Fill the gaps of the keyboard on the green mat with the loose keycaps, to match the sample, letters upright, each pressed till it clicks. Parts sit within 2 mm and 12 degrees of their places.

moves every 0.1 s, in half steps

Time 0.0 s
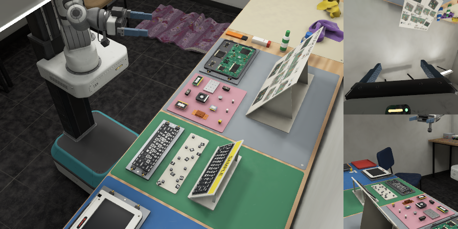C547 R485649494599507492507512599110e393602575

hold
R501500498497500501500
R500502496495498504500
R503512490483492514500
R503522481468484525500
R507534472450476536500
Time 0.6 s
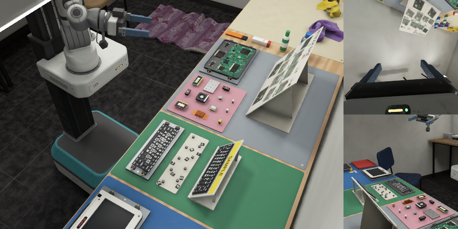C547 R485652493599516497500524597110e394601572

R506542464437468543500
R506550460431460546500
R503554458428456547500
R504558456427452544500
R503558458427448542500
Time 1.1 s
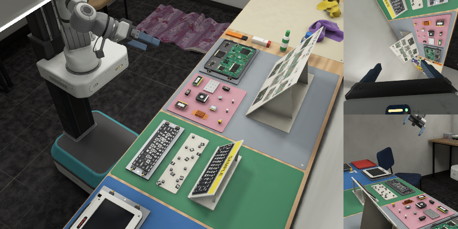C547 R486664483584554508453564560110e400600558

R504562456430446539500
R502564455431444537500
R502566455434440537500
R500566454435438535500
R501568453438436534500
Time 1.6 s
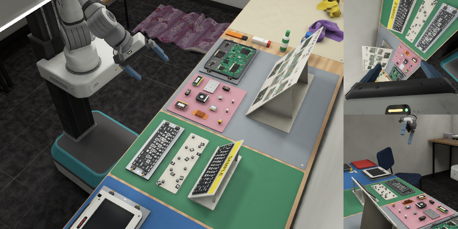C547 R487681472558581504420558486110e408602545

R501570453438434534500
R502570455440432533500
R504568456446434532500
R503560463455442528500
R501550469463454521500
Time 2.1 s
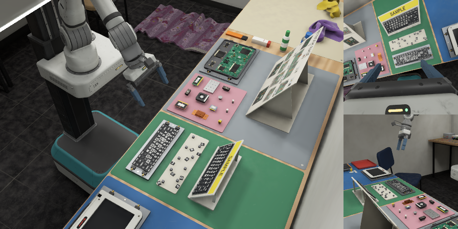C547 R488698461535593488438514423110e416604536

R500534479475470516500
R500518488486484508500
R502506497494492503500
hold
hold
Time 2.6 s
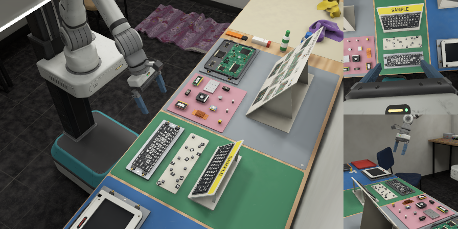C547 R488703458531593482451500413110e419605535

hold
hold
R498504499
R498516499e501516498
R500534500e500534500
R499548502e501548498
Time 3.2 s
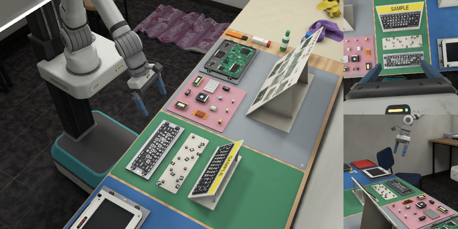C547 R488706458531593482450500413110e419608534

R500556500e502548497
R500552500e502546497
R500548500e501546498
R500544500e500546500
R500542500e500546500
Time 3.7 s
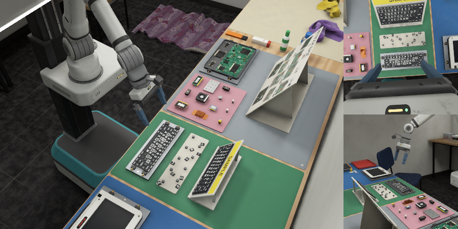C547 R488718458531593482450500413110e419620534

R500544500e500544500
R500540500e500544500
R499532502e498542503
R500516500e497528505
hold
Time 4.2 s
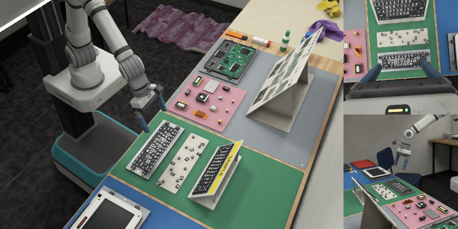C547 R488728458531593482450500413110e419630535

R500498500
hold
hold
R503506495502500501460
R509516489503500499460
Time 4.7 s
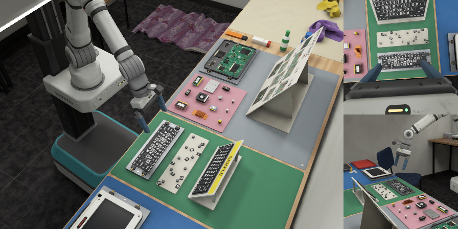C547 R488729457531593482450500413109e419631534

R520540472501498498460
R531562457500496500460
R539578446500496500460
R544584442500496500460
R542586441498496499460
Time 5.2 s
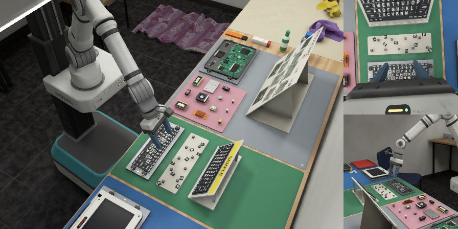C547 R497746446532593484453501412064e429638520

R542584441498496499460
R535572449498496499460
R529554461
R518532476499498497500
R510516487
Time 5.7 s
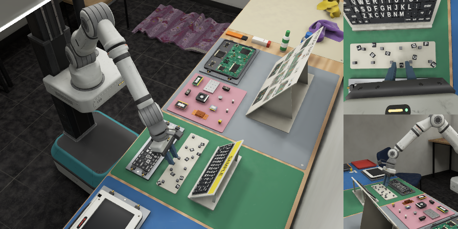C547 R504760435533593485455501410020e439650506

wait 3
R500500500
hold
hold
R500508500500502500500
R499514502499504502500
R499520502
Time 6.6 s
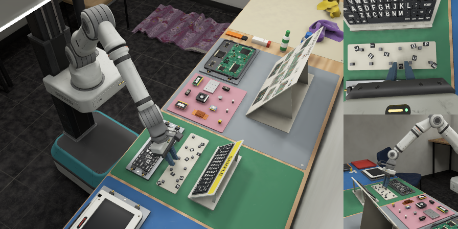C547 R504762435533593484454501411020e440651505

R500516500
R500510500
hold
hold
R500500500500500500489
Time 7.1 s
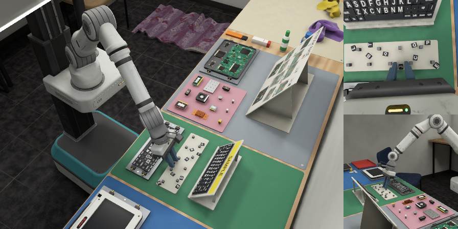C547 R504764435532593483454500411020e441652505

hold
hold
hold
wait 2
R500494500
R500488500
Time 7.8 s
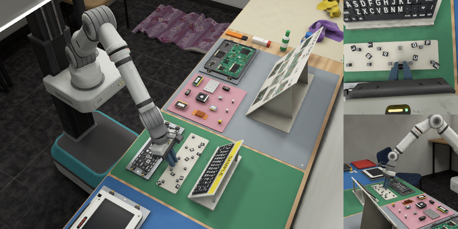C547 R504764435532593483454500411012e441652505

R500478500
R499472502500502500500
R494470503500512500500
R486472508501526503500
R475480516504550505500
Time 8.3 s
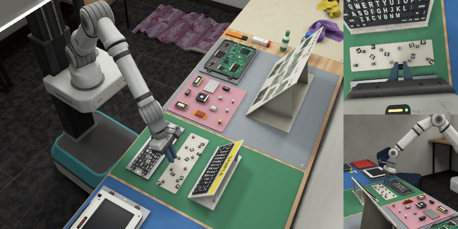C547 R503758436530593481446500416012e439649508

R467488523506570506500
R461494524506584506500
R459500525505588503500
R456506526502592501500
R456508526500594500500
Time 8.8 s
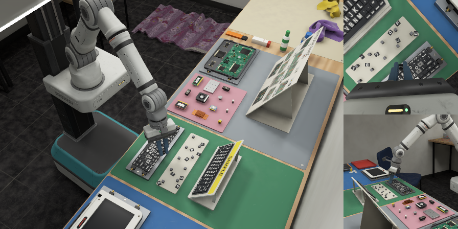C547 R493757442509595471405500469012e438644515

R456508526497594501500
R456512526495592502500
R462512523493582501500
R470510520492566502500
R479506513495544502500
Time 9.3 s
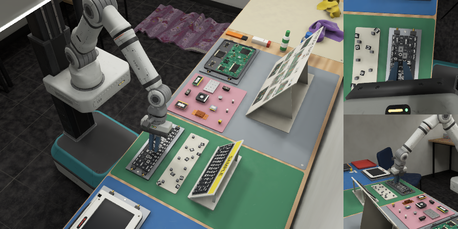C547 R483759448485593468409499540012e441644518

R489502508497524501500
hold
hold
R500500500
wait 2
R500504500
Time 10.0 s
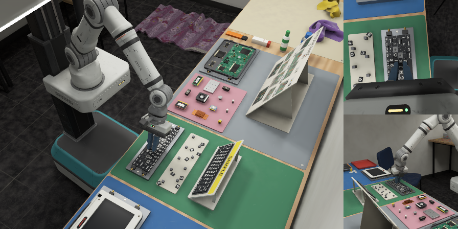C547 R482760449481593468413500550012e442645518

R500508500499500502500
R499510502
R501506503
R500504500
R500502500500500500505
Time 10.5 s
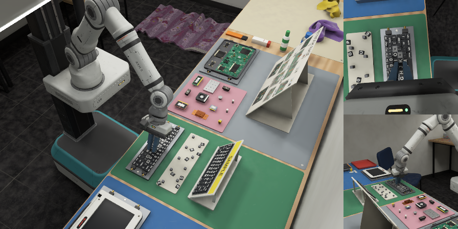C547 R482761449481593468413499550012e443645517

hold
hold
hold
hold
R499492497
R497486496500500500483
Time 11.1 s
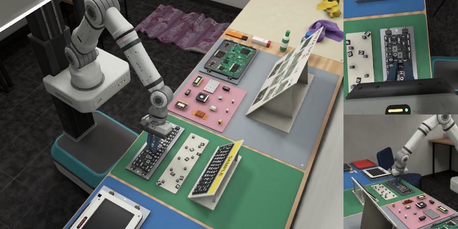C547 R482761449480593468413499550017e442645517

R497486496
hold
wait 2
R500500500
hold
hold
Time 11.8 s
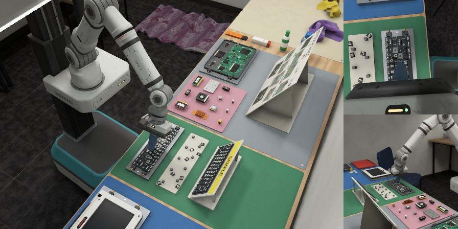C547 R482759448480593468413499550000e442645518

R500504500
R500510500
R500514500
R500512500
R499510502
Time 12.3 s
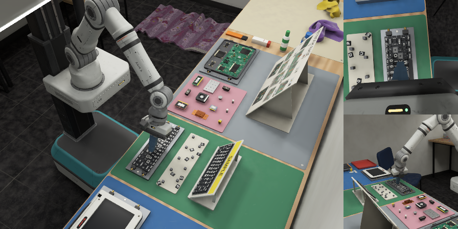C547 R482761448481593468413499550000e443645517

hold
R499510502
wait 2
R499504502
R500500500503500499522
R501490498503498499500
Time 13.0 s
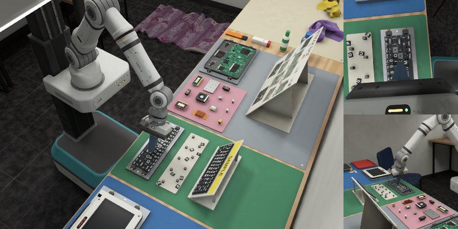C547 R482761448481593468413499550000e443646517

R507480492503490499500
R519476474503470499500
R533480452505448498500
R545490431507426499500
R553498422507414499500
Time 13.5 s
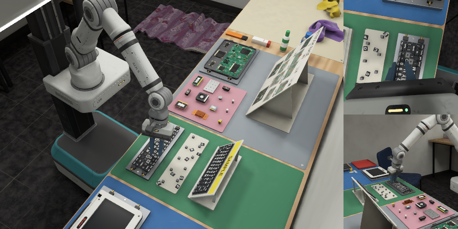C547 R488757440492594468402498519022e441646514

R556504419503410499500
R556506419501410498500
R555510421497410498500
R554512420495410497500
R550510427494418494500
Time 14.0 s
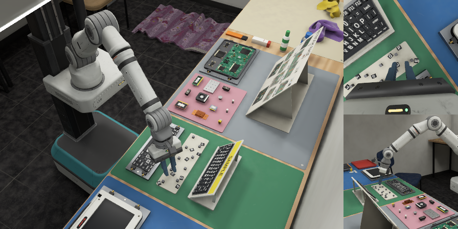C547 R500759422515595472413499451022e443657501

R543508439494430494500
R530506459496450495500
R517502477497472496500
R508500490499488497500
hold
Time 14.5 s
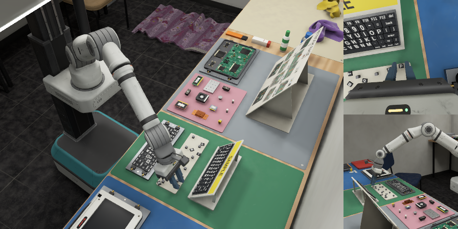C547 R509761410530593480444500417022e444666492

hold
R500500500
hold
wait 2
R498506499498498499500
R498514499498494499500
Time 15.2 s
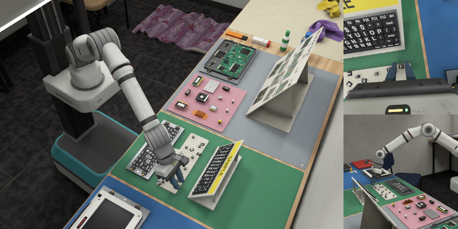C547 R509762410531593479445500417022e444666492

R498518499
R500516500
hold
R500502500
R500500500
R500500500500500500489
hold
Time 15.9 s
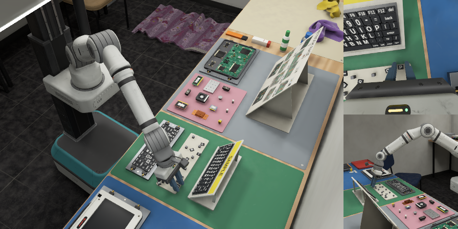C547 R509765410532593480446500416022e444667491

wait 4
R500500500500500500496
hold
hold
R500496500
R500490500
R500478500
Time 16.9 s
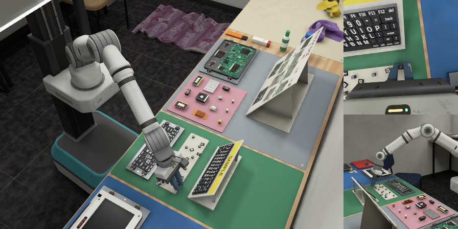C547 R509764410532593480446500416015e444667491

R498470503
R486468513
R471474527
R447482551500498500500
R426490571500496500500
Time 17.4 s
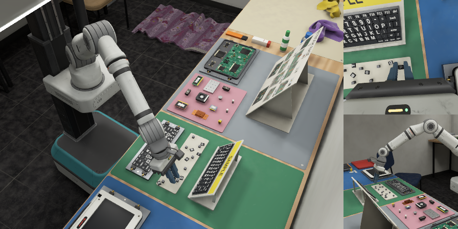C547 R503757415532593480446500416016e440659496

R410502583500494500500
R409510585
R422514574502496501500
R440512558
R462510536
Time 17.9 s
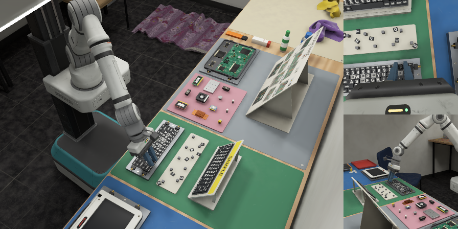C547 R483759434533592481449500414015e429645508

R480506519502498501500
hold
hold
R500500500
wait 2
R500504500
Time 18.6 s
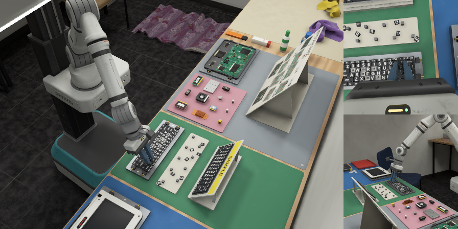C547 R481760436533593482450501413015e427644509

R500508500
R500510500
R500506500
R500504500
R500502500499500502510
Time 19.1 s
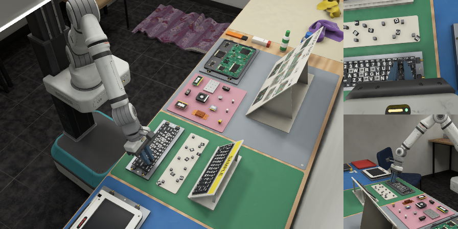C547 R481761436533593482450500413015e428644508

R500500500499500502505
R500500500
hold
hold
R501492498
R501486498500500500480
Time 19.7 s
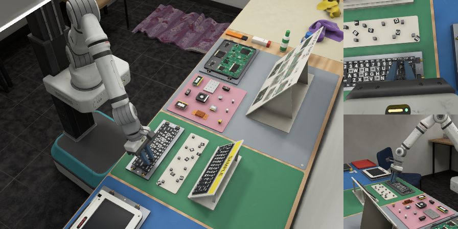C547 R481761436532593481450500413016e428644508

R503486499
hold
hold
hold
hold
R500506500
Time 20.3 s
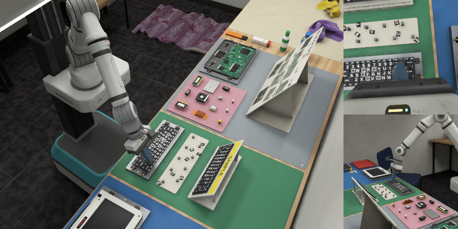C547 R481759436532593481450500413000e428644509

R500510500
R500514500
R498510499
R498508499
R500510500
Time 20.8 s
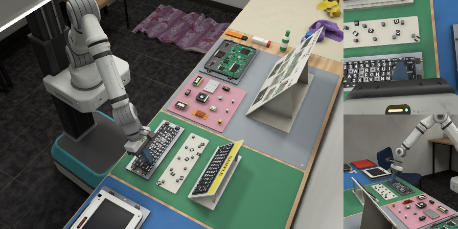C547 R481761436532593481450500413000e428644508

R500510500
hold
hold
hold
R500504500
R500498500500500500522
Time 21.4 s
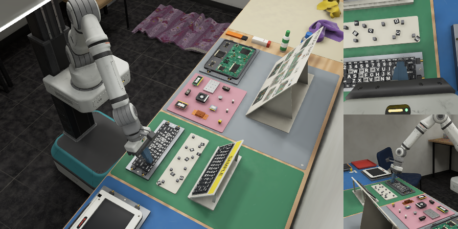C547 R481762436532593481450500413000e428645508

R500488496500498500500
R503478490500490500500
R513476473501468503500
R526484453503444504500
R538498432503422504500
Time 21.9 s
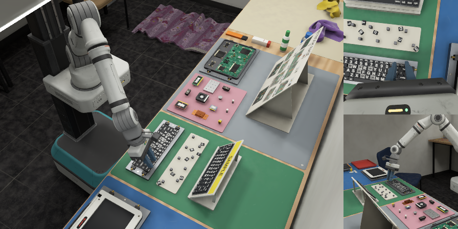C547 R485758429534593492475500403022e429647504

R540508424502412501500
R533514432499418497500
R527514447499434497500
R518510467499458497500
R511506481499478497500
